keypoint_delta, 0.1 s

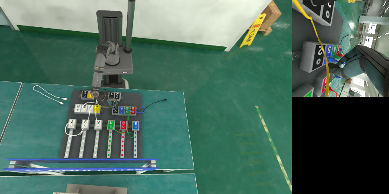R -62 1271 551, 36 69 -62, 85 3 52, 3, tips 14 29 105, 13 50 105, 6 38 52. Base. Camera 1366, 13 88 46, 99 -15 0

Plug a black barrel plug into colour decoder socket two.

R500516502504495499497495494t500507498i501493498m500500500 B500500500
